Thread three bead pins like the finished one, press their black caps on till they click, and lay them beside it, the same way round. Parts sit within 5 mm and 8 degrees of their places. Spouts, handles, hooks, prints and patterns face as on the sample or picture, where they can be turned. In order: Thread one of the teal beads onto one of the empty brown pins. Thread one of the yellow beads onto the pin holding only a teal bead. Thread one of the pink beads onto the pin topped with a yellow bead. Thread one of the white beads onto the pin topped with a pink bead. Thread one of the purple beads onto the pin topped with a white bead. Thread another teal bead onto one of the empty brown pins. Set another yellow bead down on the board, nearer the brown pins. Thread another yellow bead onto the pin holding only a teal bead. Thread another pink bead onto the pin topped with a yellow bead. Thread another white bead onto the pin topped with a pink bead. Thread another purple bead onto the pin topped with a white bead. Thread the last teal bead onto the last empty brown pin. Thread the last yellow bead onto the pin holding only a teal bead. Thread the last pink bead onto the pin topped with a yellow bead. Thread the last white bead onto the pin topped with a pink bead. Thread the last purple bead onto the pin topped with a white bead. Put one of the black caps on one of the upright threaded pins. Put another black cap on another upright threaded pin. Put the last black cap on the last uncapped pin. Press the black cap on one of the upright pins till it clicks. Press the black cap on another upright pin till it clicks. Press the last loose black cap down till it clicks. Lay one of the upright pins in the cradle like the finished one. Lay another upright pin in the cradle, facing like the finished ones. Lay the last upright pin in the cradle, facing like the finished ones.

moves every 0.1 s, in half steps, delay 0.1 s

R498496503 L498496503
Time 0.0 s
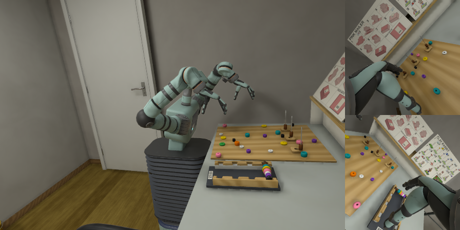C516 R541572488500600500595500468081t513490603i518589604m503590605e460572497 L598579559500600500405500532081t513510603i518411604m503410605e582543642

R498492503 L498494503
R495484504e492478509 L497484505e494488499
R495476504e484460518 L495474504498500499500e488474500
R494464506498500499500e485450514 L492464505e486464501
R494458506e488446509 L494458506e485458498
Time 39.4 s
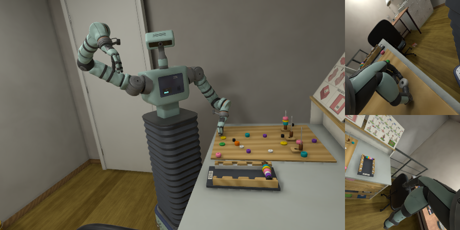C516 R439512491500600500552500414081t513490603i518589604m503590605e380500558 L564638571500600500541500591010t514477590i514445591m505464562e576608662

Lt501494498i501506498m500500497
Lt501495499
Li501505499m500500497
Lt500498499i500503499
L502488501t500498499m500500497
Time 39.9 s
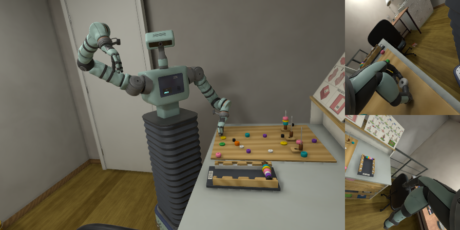C516 R439512491500600500552500414081t513490603i518589604m503590605e380500558 L564638571500600500540500591010t515477590i515445591m505464558e576608662

L507470500i500502499m500499498
L527454498500492500500m500499499
L558448493500480500500e531482491
L582452489500474500500e532480489
L595458485500474500500e535476488
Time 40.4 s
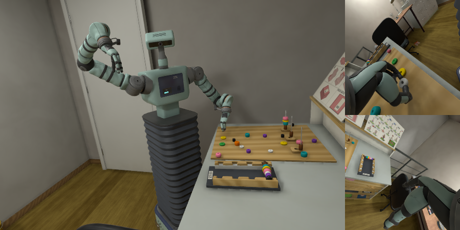C516 R439512491501600500552500414081t513490603i518589604m503590605e380500558 L570630570500600500534500594010t515477590i514445591m505463555e581605661

L603462485500472500500i501503499m500500501e534474486
L602464487500472500500t500497499i501504499m501500500e533476485
L600464486500472500500t500496499m500500499
L600464486498470499500i500505498m500500498
L600464486499470497500t500495498
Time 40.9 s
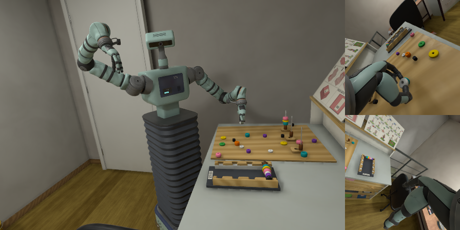C516 R439512491500600500552500414081t513490603i518589604m503590605e380500558 L598619565499600500508500600010t515477590i515445591m506463555e591598656

L600464486501470498500i501506498
L600464486501470498500t500494498i501507498m500499499e524476468
L602464487499470497500
L600466486499470497500
L600464486499470497500
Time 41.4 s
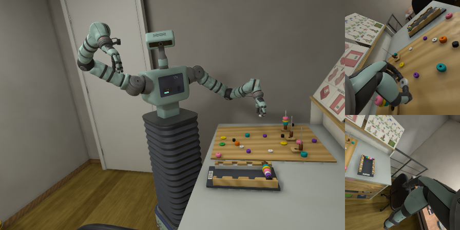C516 R439512491500600500552500414081t513490603i518589604m503590605e380500558 L626610561499600500479500598010t514477590i514445592m505462553e599590648

L599464487499470497500
L597464486501470498500
L584470488501474498500
L562476491499482497500
L535484496499490497500
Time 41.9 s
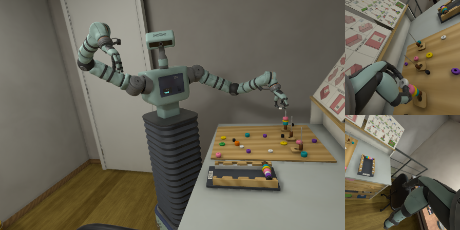C516 R439512491500600500552500414081t513490603i518589604m503590605e380500558 L653601557499600500453499588010t514477591i514445592m505462553e606579636

L512492500
L501496503499498497500
L499498502t501497499i501504498
Li501503498m500501501
L499504502m500501502
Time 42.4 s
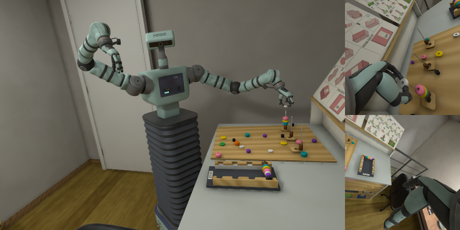C516 R439512491500600500552500414081t513490603i518589604m503590605e380500558 L658599556500600500449500586010t514477591i514445592m505462553e607577633

L502516501t500497499
L502524501i500503499m500500502
L499524502
L498526503
L498532503
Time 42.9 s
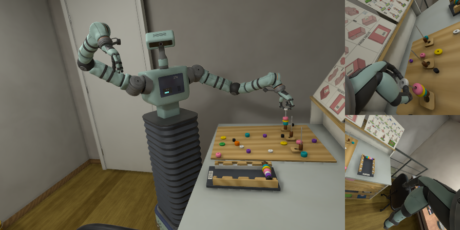C516 R439512491500600500552500414081t513490603i518589604m503590605e380500558 L659604556500600500449500586010t515477591i515445592m505463556e606579633

L499536502t500498499i500502499
L499536502t501500500i500501500
L499526502t500501500i500499500
L499510502t500502500i500498500
Lt499503500i500497500
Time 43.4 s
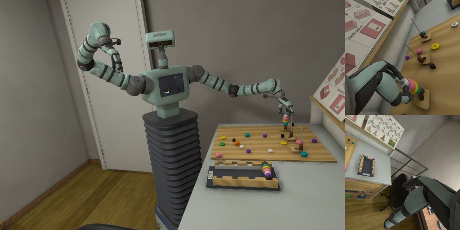C516 R439512491500600500552500414081t513490603i518589604m503590605e380500558 L659614556500600500449500586011t515477591i514445592m505463556e604583634

L499498502t499504500i499497500
L499498502t499504500i499495500m500501502
Lm500501504
Lm500500505
Lm500500504
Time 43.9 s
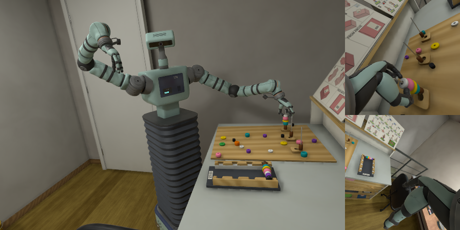C516 R439512491500600500552500414081t513490603i518589604m503590605e380500558 L659615556500600500449500586018t514482591i514439592m505463558e604583634

hold
L496496502m500500502
Lm500500501
hold
hold
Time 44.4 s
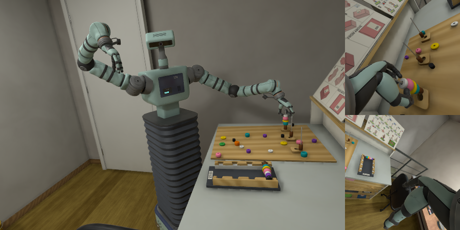C516 R439512491500600500552500414081t513490603i518589604m503590605e380500558 L658614556500600500449500586019t514483591i514438592m505463562e604583634

L501478503
L499458502
L493440500
L483434497e508486495
L455466489
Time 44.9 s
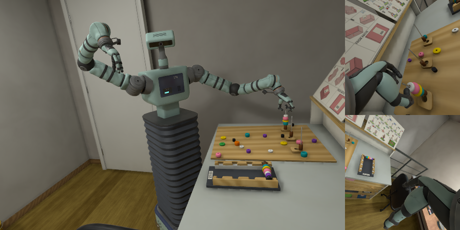C516 R439512491500600500552500414081t513490603i518589604m503590605e380500558 L657605556500600499449501586019t514483591i514438592m505463562e605580634

L430508481i500501500
L422538478
L423552477
L425558478
L426560479t500499500
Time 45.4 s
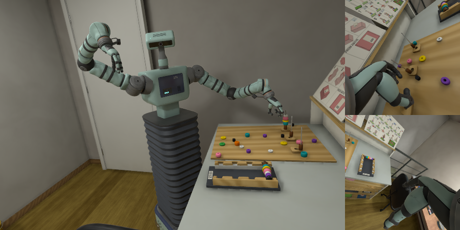C516 R439512491500600500552500414081t513490603i518589604m503590605e380500558 L638612550500600500449500586019t514483591i514439592m505463562e601587635

L433562480
L439562484
L460550490
L479538496
L491520499
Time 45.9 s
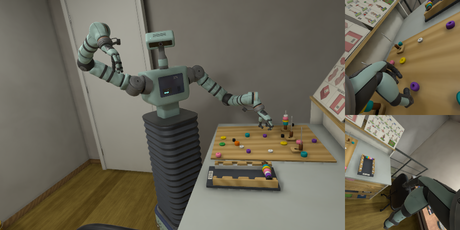C516 R439512491500600500552500414081t513490603i518589604m503590605e380500558 L623628545500600500449500586018t514482591i514439592m505463562e592597635

hold
hold
hold
hold
L500512504
L501526503
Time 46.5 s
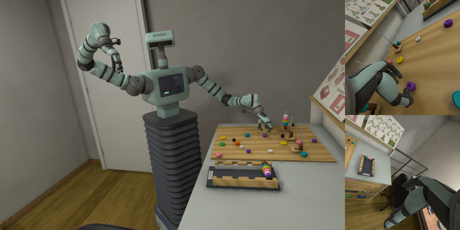C516 R439512491500600500552500414081t513490603i518589604m503590605e380500558 L623630545500600500449500586018t514482591i514439592m505463562e591598635

L499530502
L499528502t500497500i500503500
L499516502t501492500i501509500
L499504502t500496500i500501500
Lt500497499i500503499m500500499
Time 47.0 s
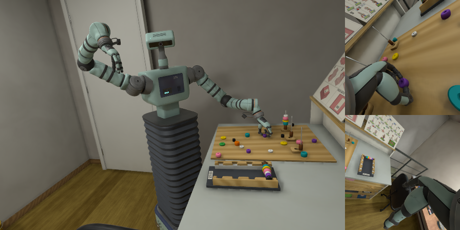C516 R439512491500600500552500414081t513490603i518589604m503590605e380500558 L623637545500600500449500586011t514478591i514444592m505463562e590600635

Lt499503499i500502499m499500500
Lt500501499i501505498m500500499
L501496503t500498499i501506498m500500497
Lt501496499i501506498
Lt501495499i501505499m500500497
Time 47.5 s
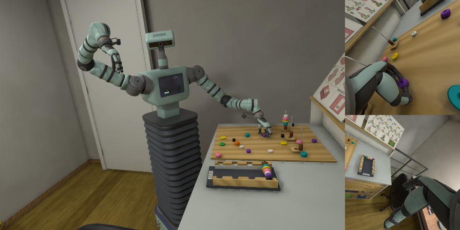C516 R439512491500600500552500414081t513490603i518589604m503590605e380500558 L623638545500600500449500586010t514478590i515447590m505463560e589600635

L501486503t501495499i501506499m500500497
L502466504t500495498
L518442509t500495498i501507497m500500497
L540424515
L558416521502500501500
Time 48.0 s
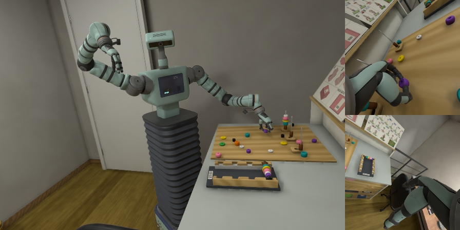C516 R439512491500600500552500414081t513490603i518589604m503590605e380500558 L626629546500600500449500586009t515477590i515447592m505463556e592598636

L568416523m500500498
L573420526
L575420527
L573420526m500499499e528454489
L573424526
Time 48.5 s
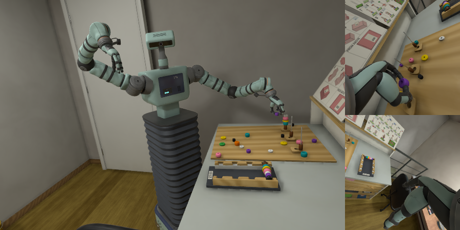C516 R439512491500600500552500414081t513490603i518589604m503590605e380500558 L645606552499600500449499586009t515477591i515447592m505463554e602585635

L564446522
L543484517
L524502510
L510502506
L501498503
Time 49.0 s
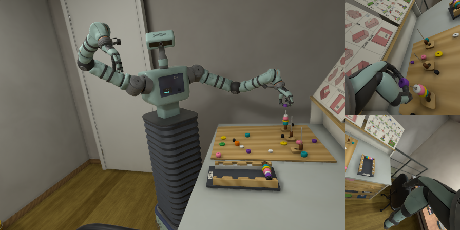C516 R439512491500600500552500414081t513490603i518589604m503590605e380500558 L658599556499600500449499586010t515477591i515447592m505462553e607577633

hold
hold
hold
L500510500
L500520500
L499522502
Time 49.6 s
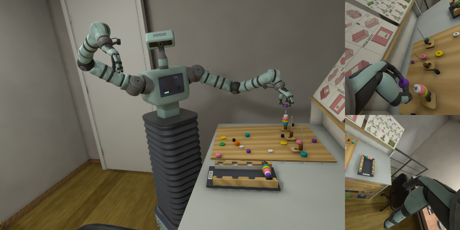C516 R439512491500600500552500414081t513490603i518589604m503590605e380500558 L658600556500600500449500586010t515477591i515447592m505462553e606577633

L501520503
L501522503
L499524502t499496499i501506498
L499526502t500499499i500502499
L499526502t500501500i500499500
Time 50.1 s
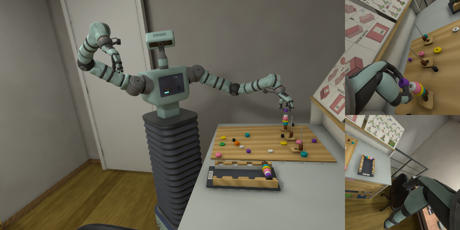C516 R439512491500600500552500414081t513490603i518589604m503590605e380500558 L659607556500600500449499586010t515477591i515447592m505462553e605580633

L499516502t500502500i500499500
Lt500503500i500498500
L498498503t500503500i500498499
Lt499505500i499494500m500500501
Lt499503500i499495500m500501505
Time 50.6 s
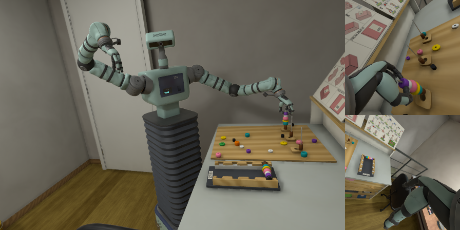C516 R439512491500600500552500414081t513490603i518589604m503590605e380500558 L659611556500600500449499586014t515480591i515444592m505462553e604582633

Lm500500505
L499494502m500500505
L497476501t500499500m500500505
L490460501
L455472501
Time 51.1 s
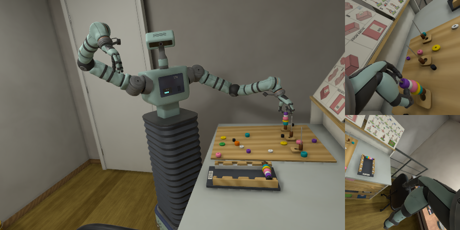C516 R439512491500600500552500414081t513490603i518589604m503590605e380500558 L659609556500600500449500586019t514483591i514439592m505463559e605581633

L417492499t500501500i500499500m500500501
L399514497t500501500m500500501
L396530498500500500500
L396536498
L395538495t500501500e463548515
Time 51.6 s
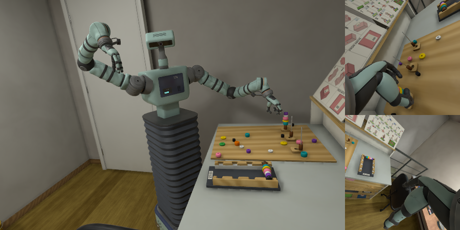C516 R439512491500600500552500414081t513490603i518589604m503590605e380500558 L638609555501600500449500586019t514483591i514438592m505463562e601588641

L396540493
L397538496i500499500
L401540498
L409544499
L436542498
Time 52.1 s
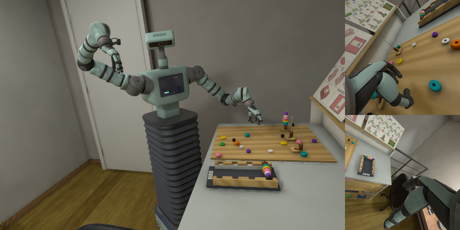C516 R439512491500600500552500414081t513490603i518589604m503590605e380500558 L609621554501600500449500586020t514484591i514438592m505463562e590600644

L465536500
L486522501
hold
hold
hold
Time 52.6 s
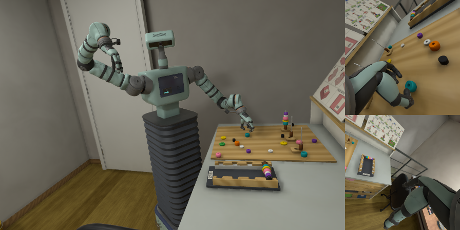C516 R439512491500600500552500414081t513490603i518589604m503590605e380500558 L600629553500600500449500586021t514484591i514437592m505463562e585605645

hold
hold
L501512503
L501526503
L499530502
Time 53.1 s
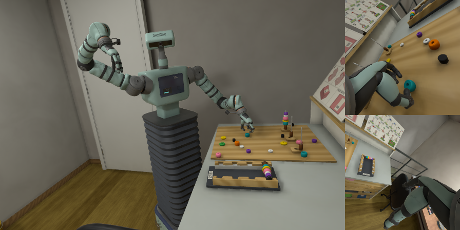C516 R439512491500600500552500414081t513490603i518589604m503590605e380500558 L600632553500600501449500586021t514484591i514437592m505463562e584605645

L499528502t500497500i500503500
L501516503t501495500i501506500
L501506503
Li501506500
Lt500502499i500501499
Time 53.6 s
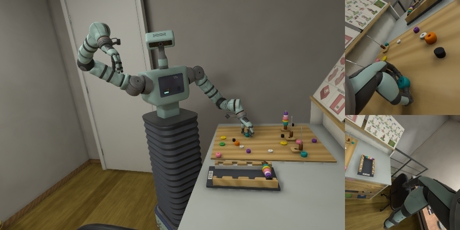C516 R439512491500600500552500414081t513490603i518589604m503590605e380500558 L600637553500600500449500586014t514480591i514443592m505463562e583606646

Lt499500499i500503498m500500499
Lt500497498i501505497m500500497
Lt500494499
Lm500500497
L502488501t501494499i501506499m500500497
L502472501
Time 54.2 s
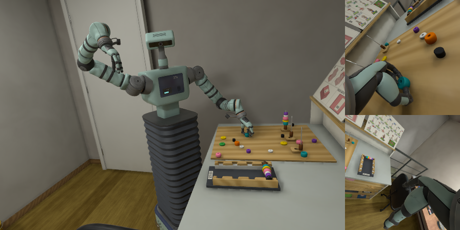C516 R439512491500600500552500414081t513490603i518589604m503590605e380500558 L600637553500600500449500586013t514480590i515444591m505463559e583606646

L515456495m500500497
L540442484
L559438475
L572444469t500495498i501507497m500500498
L576448467
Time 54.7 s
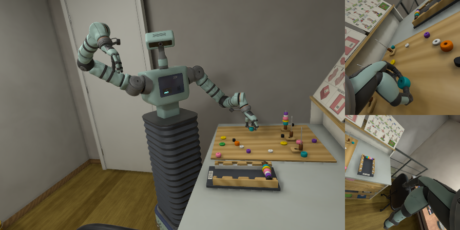C516 R439512491500600500552500414081t513490603i518589604m503590605e380500558 L608625550500600500449500586013t515479591i515444592m505463556e589601640

L576448467
L575450468498500499500m500499498
L577450469
L575450468
L575450468
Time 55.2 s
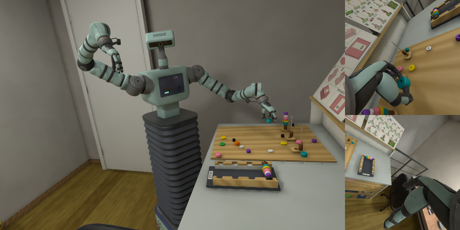C516 R439512491500600500552500414081t513490603i518589604m503590605e380500558 L629612540500600500449499586013t515479591i515444592m505462553e598589628

L575452468
L575452468
L563458473
L544470482
L524482491
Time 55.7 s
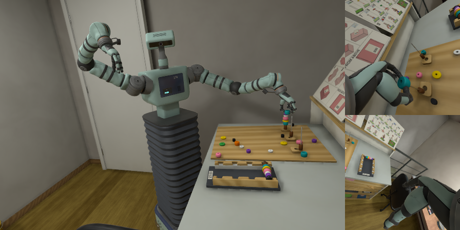C516 R439512491500600500552500414081t513490603i518589604m503590605e380500558 L650600531499600500449499586013t515479591i515444592m505462552e602573612

L508490498
hold
L500498504
hold
hold
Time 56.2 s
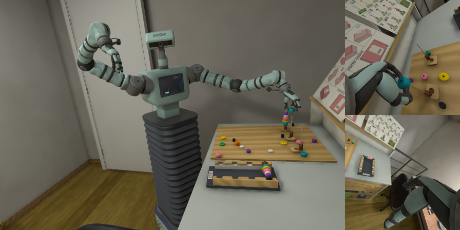C516 R439512491500600500552500414081t513490603i518589604m503590605e380500558 L653597530500600500449500586013t515479591i515444592m505462552e603569610

hold
L502498501
hold
hold
L498498503
hold
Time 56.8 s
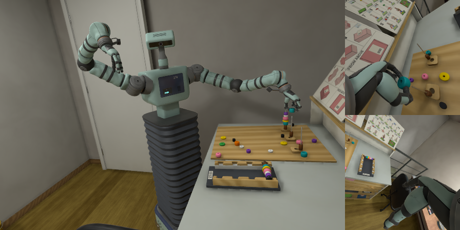C516 R439512491500600500552500414081t513490603i518589604m503590605e380500558 L653598529500600500449500586013t515479591i515444592m505462552e603569609

hold
L499510502
L499524502
L501526503
L499522502
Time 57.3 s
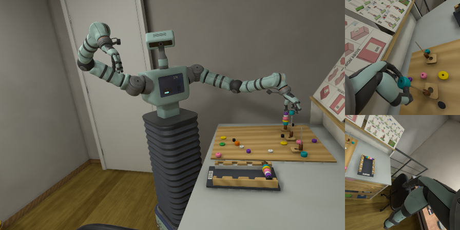C516 R439512491500600500552500414081t513490603i518589604m503590605e380500558 L653602529500600500449500586013t515479591i515444592m505462552e602570610

L499530502
L499540502
L498548503
L498554503t500496498i500505498
L499548502t500499499i500502499
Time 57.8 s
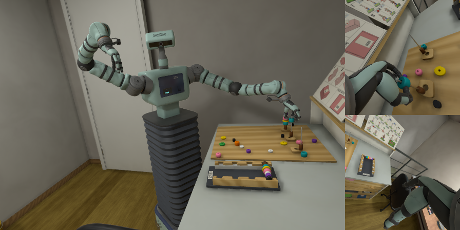C516 R439512491500600500552500414081t513490603i518589604m503590605e380500558 L653613529500600500449500586013t515479591i515444592m505462552e600574610

L501538503t500501500i500499500
L501520503t500502500
L499504502t499503500i500499500
Lt500503500i500498500
Lt499506501i499494500m500500502
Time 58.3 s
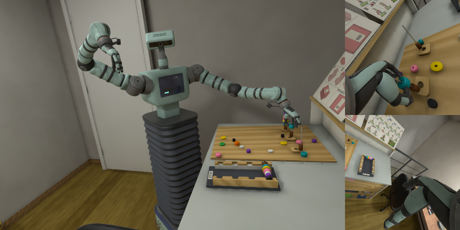C516 R439512491500600500552500414081t513490603i518589604m503590605e380500558 L653621529500600500449500586017t514481591i514442592m505462552e599576609

Lt499503500m500501505
hold
Li500499499m500500505
Lm500500505
L500480504
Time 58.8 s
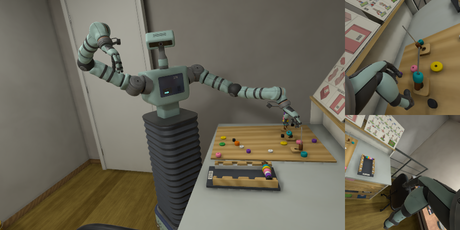C516 R439512491500600500552500414081t513490603i518589604m503590605e380500558 L653621529500600500449500586022t513485591i514437592m505463558e599576609

L500460504m500501503
L500440504
L498424503m500500501
L484422507
L466430514500504500500
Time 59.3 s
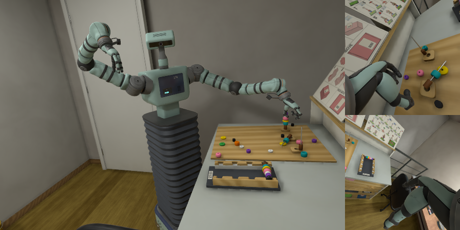C516 R439512491500600500552500414081t513490603i518589604m503590605e380500558 L653606530500600500449500586022t513485591i514437591m505464562e601573610

L438460521500510500500
L415494528499512502500
L406518532501514503500
L406528532502514501500t500501500i499499500
L405532529501514503500
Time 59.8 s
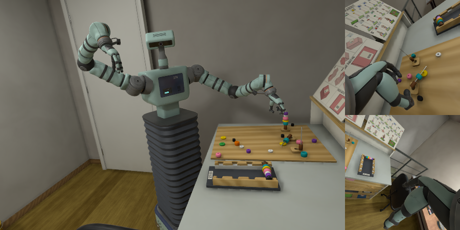C516 R439512491500600500552500414081t513490603i518589604m503590605e380500558 L633602536501600500457501590022t513485591i514437591m505463562e601582621

L405532529501514503500i500499500
L405532529501514503500
L405532529501514503500
L405532529501514503500
L405532529501514503500t500501500i500499500
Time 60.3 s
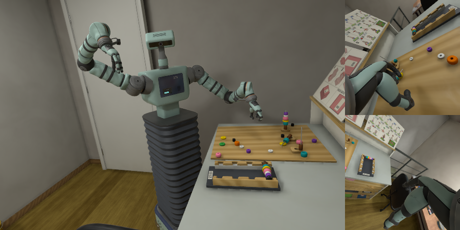C516 R439512491500600500552500414081t513490603i518589604m503590605e380500558 L607611543501600500469501595024t513486591i514436591m505463562e596594633

L405530529500514500500
L404530531500514500500e463536527
L407532530501512503500
L408532528501512503500
L410534529502512501500
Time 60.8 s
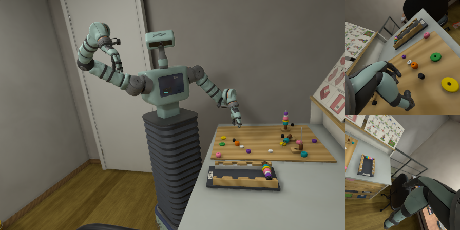C516 R439512491500600500552500414081t513490603i518589604m503590605e380500558 L580620551501600500481500598025t513487591i514435591m505463562e587603641

L418538527500512500500
L442538519499510502500
L469534512
L487520506
hold
